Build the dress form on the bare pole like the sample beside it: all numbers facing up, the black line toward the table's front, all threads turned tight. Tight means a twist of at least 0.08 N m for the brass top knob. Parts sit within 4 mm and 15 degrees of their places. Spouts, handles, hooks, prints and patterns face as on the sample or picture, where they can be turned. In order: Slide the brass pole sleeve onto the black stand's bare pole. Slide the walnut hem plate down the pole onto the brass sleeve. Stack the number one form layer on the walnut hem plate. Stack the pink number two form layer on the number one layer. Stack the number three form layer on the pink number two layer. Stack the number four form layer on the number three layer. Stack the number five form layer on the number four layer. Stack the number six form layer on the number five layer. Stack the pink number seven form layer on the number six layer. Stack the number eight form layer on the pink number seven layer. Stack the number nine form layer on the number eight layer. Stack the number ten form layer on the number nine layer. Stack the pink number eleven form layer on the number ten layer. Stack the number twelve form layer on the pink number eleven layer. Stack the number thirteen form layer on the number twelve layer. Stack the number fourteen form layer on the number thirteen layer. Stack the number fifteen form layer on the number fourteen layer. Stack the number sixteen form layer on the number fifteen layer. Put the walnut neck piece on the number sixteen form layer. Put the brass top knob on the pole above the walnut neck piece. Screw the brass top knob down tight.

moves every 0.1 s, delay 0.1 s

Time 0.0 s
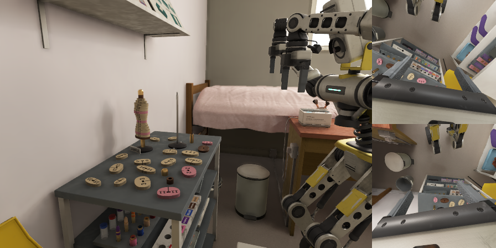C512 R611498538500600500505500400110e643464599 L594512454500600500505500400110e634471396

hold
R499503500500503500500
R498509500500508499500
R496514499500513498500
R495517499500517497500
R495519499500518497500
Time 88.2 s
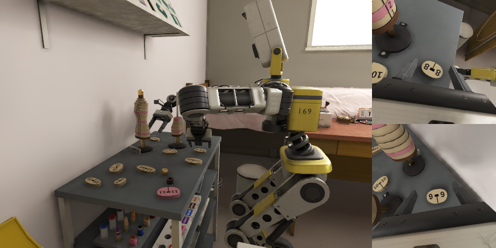C512 R453579564454571446424500565088e549529594 L518586518509571570599500488079e506517415

L498496501500480501500
L497496500500480500497
L497496500500480500500
L498496500500480500496
L499496500501480500500
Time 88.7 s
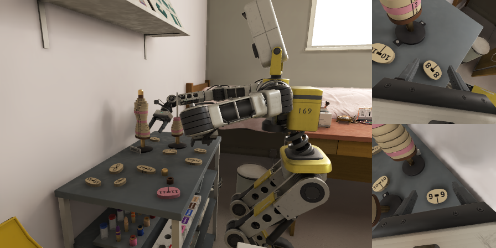C512 R453579564454571446424500565088e549529594 L517584518482571568597500525068e508531412

L499496500501480500496e498514516
L499496500500480500500
L499497500499480500500
L499497499500481500500
L499497499500481500500
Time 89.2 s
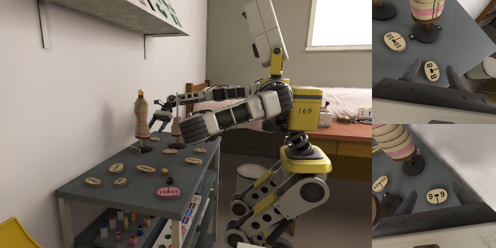C512 R453579564454571446424500565088e549529594 L516581518459571557581500558064e507539421

L499496499500480500500
L499496500499480500500e498509532
L499497500499481500500e497501533
L500497499500482500500e496492532
L500497499500485501500e496488527
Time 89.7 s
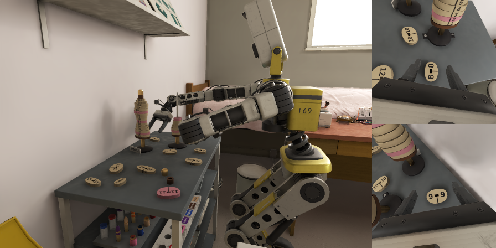C512 R453579564454571446424500565088e549529594 L516579518442571539555499583064e506544437

L500498500499490501500e497489520
L500499500499495500500
hold
hold
L500510500e499496501
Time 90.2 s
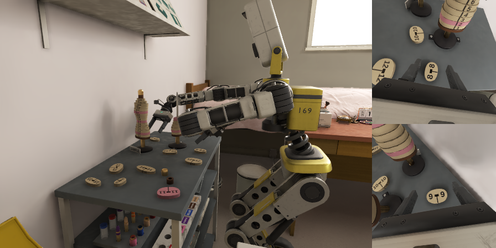C512 R453579564454571446424500565088e549529594 L516579518437571531544500590064e505541445

L500520500501500500500e498493502
L499523500e499493504
L500523500e500495506
L500518500e500495506
L500513500e500496505
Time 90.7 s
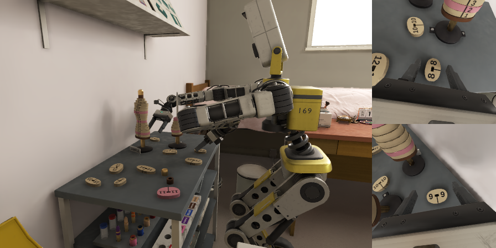C512 R453579564454571446424500565088e549529594 L516589518436571531544500590064e504538447

L500506500
hold
L500500500
L500500500500499500474
hold
hold
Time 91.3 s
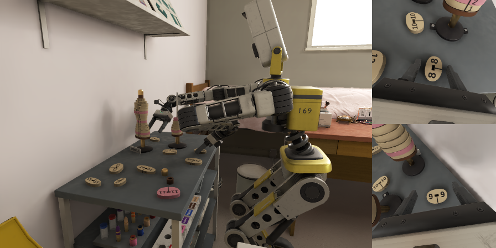C512 R453579564454571446424500565088e549529594 L516591518436571531544499590054e504537448

hold
L500493500500501500500e498490502
L500481501500502500500e495475504
L500470501499506500500e494468497
L499462502499511500500e494467485
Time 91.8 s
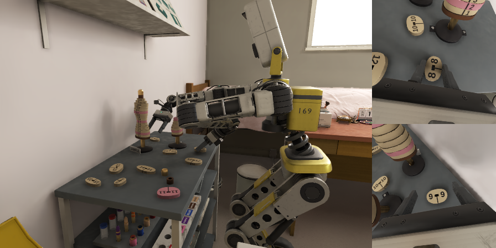C512 R453579564454571446424500565088e549529594 L516588518437570532545499590040e503532449

L498459502500516500500e496465475
Re500499500 L497459503500518500500e498465468
L497459503500518500500
L497460503500518500500
L497460504500518500500
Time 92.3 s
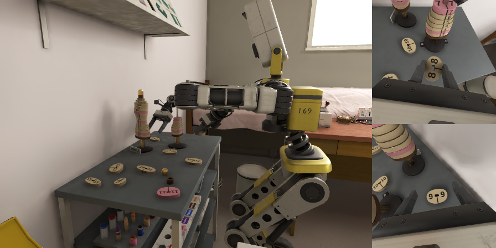C512 R453579564454571446424500565088e549529594 L515566519448571548567500574040e501514436

L496460505500518500500
L494461505500518500500
L493461506500518500500
L493461507500518500500
L493461507500518500500
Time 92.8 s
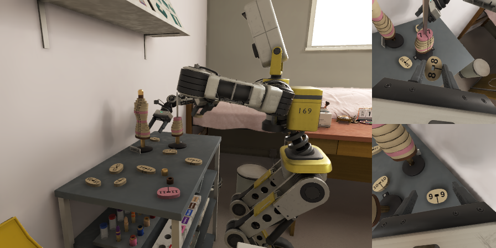C512 R453579564454571446424500565088e549528594 L512542522469571563590500544040e507502418

L491462508500518500500
L489463509500518500500
L488464511500519500500
L485467513500519500500
L481472516500518500500
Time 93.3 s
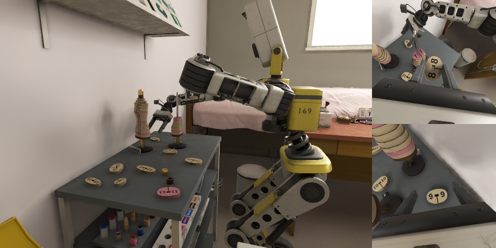C512 R453579564454571446424500565088e549528594 L507524527489571570599500516040e508499418

L476479520500518500500
L473488522500518500500
L472497522501517501500
L475503519501514501500
L480506515500510500500
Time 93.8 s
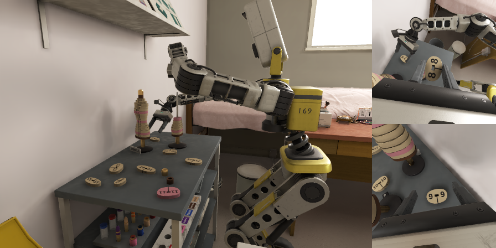C512 R453579564454571446424500565088e549528594 L494514537513571569598500482040e503503434

L487506510500506500500
hold
hold
L500500500
hold
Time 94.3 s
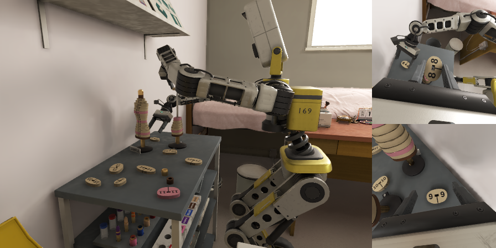C512 R453579564454571446424500565088e549528594 L488516541520571568596499472040e503505442

R500506500 L500502501
R500515500 L501504502500499501500
R500522500 L502506503
R501524500 L501507501
R500521500 L500509500
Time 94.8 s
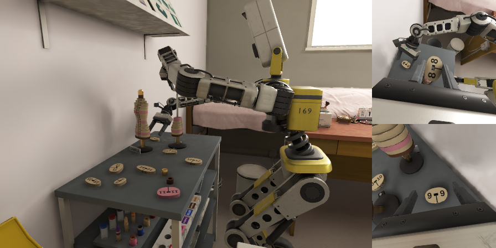C512 R453584564454571446424500565088e549532593 L489518542519571568596500473040e503505442

R500516500 L500510500
R500509499500500500475 L500511500
L500513500
L500517500
R500500500 L500524500
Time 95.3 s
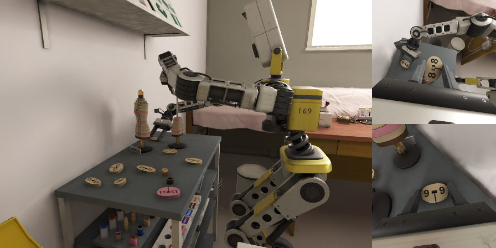C512 R453591564454571446424500565065e548535591 L489525542519571568596500473040e502509440

L500532500
L500542500e499519492
L500544500
L500539500
L500530500
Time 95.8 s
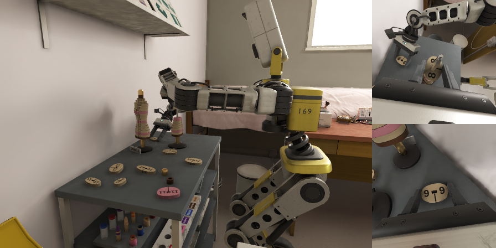C512 R453591564454571446424500565065e548536591 L489542542519571568596500473040e501517438

L500521499
L500512500
L500505500
L500501500
hold
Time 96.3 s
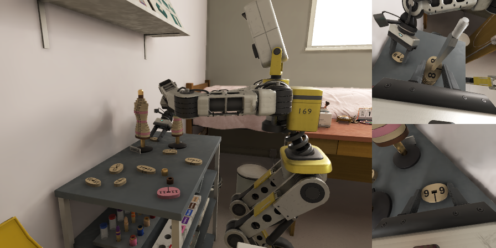C512 R453591564454571446424500565065e548536591 L489552542519571568596500473040e501523437

hold
L500500500500500500525
hold
hold
hold
R500493500500501500500 L498498493500499500500
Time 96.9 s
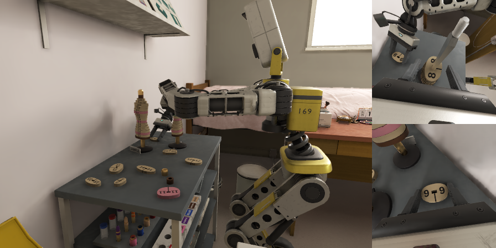C512 R453591564454571446424500565065e548536591 L489552542519571568596500473065e501523437

R500481500500502500500 L494493482500497500500
R500466500501505500500 L491490476500493500500
R502454499501511500500 L492493477500488500500
R504448498500516500500e517456523 L493497479500484500500
R505447497499518500500 L492500480500481500500
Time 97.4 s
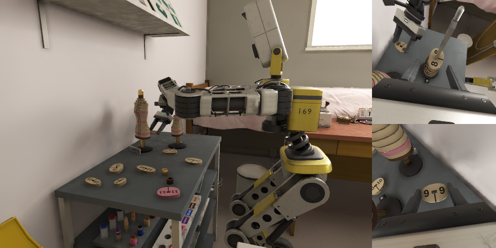C512 R453578564450571451430499571065e552527597 L486549534512571570599500483065e502521427

R505448496499519500500 L491504481500481499500
R506448496500519500500 L491509483500481500500
R508448495500519499500 L491513485500481500497
R510448493499518499500 L491514485500481500500
R512450491499518499500 L491514485500481500500
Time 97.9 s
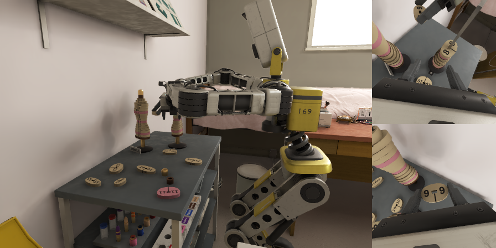C512 R456550562436571471458499591065e559501602 L481553524487570570598500518062e505518415

R514451491500519500500 L491514485500480500500
R517452489500519500500 L491514485500480499500e502500495
R520454486499519500500 L491515485500480499500
R526461482499519500500 L491514485500481500497
R532471478500518499500 L491515485500481500500
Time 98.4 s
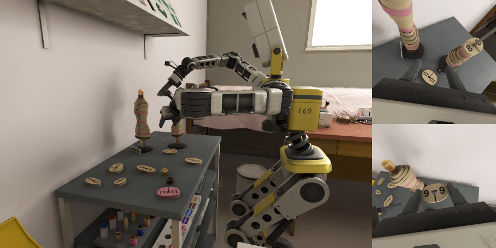C512 R465523556429570494491500600064e566478595 L477560516463570561585500552062e507518411

R536482475500518499500e515467475 L491514485500480500500
R537493474500517500500 L492514485500480500500
R533501477500514500500 L492514485500481500500
R525506483499510500500 L492514486500481500500
R515507490499506500500 L492513487500483500500
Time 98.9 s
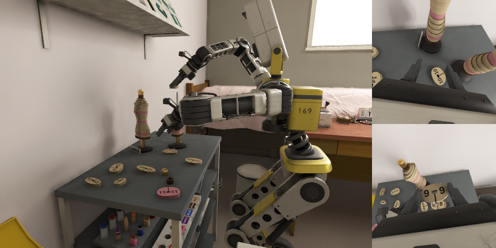C512 R484515544431570516522499598064e574462583 L472568507444570544561500579059e507524411

R506504495 L494511490500487500500
R501501498500501499500 L496507493499491500500
hold
L500500499500499500500
Le500497499
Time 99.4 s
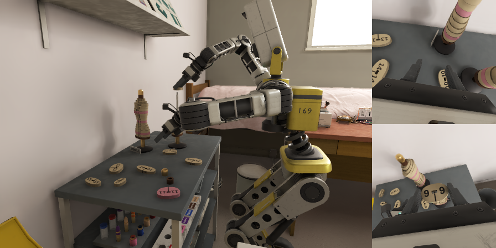C512 R488517541432571520528500596064e574460580 L469572503436570531544500590059e507527414

L500500500
hold
hold
R498502500
R497505500
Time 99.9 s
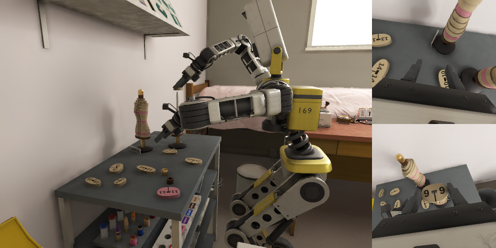C512 R487517541432571520528500596064e574460580 L469572503436570531543500590059e507527414

R498507500
R499508500
R500508500
R500509500
R500511500
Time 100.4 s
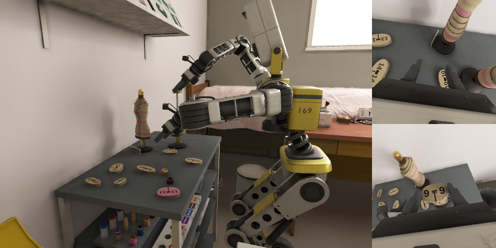C512 R487521541432571520528500596064e572461580 L469572503436570531544500590059e507527414

R500514500e497501498
R500519500e496502497
R501524500e493504498
R500533500e486509500
R500539500e479518506
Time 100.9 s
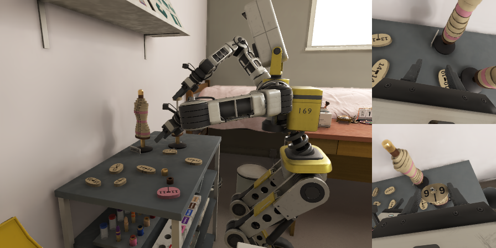C512 R487531541432571520528500596064e569462579 L469572503436570531544500590059e506527414

R500539500e478521506
R500533500
R500524500
R500516500e491511504
hold
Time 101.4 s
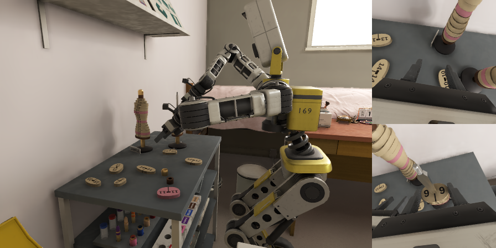C512 R487549541432571520528500596064e559472580 L469572503436570531544500590059e506527414

R501502500
hold
R500500500
R500500500500500500525
hold
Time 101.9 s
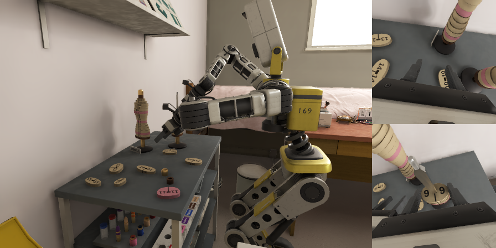C512 R487549541432571520528500596064e559473581 L469572503436570531544500590059e506527414

R502499499
R514494497499499499500
R527489495499499497500 L501501501
R535490498498497493500 L504502504500496500500
R538496503497495489490e526493518 L507505509500491499500
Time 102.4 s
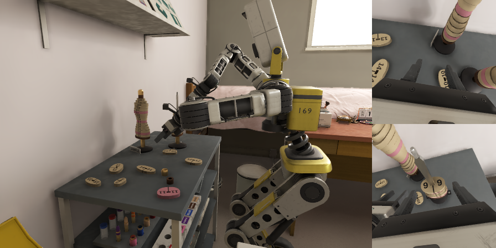C512 R497546540435574517526500597089e564470584 L470573503435570530541500591059e506527415

R538506515497494486500 L510508514500487500500
R538514524497494485496 L513509516500484500500
R538519529497494484500e528526543 L513509516499483500500
R537519529497494484500e527535544 L512508515499484500500
R532516524498494486500e524534535 L510507513500488500500
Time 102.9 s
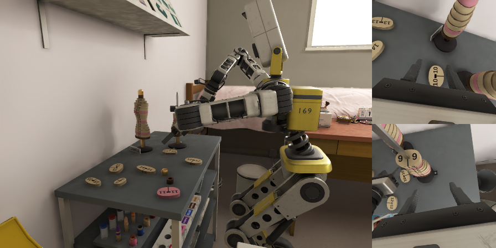C512 R515552550454589507516500599075e577474599 L476577510430571512518500598059e503532430

R525512518499495489500 L507505509500491500500
R514506509 L504503505500495500500
R504502503500500498500
hold
hold
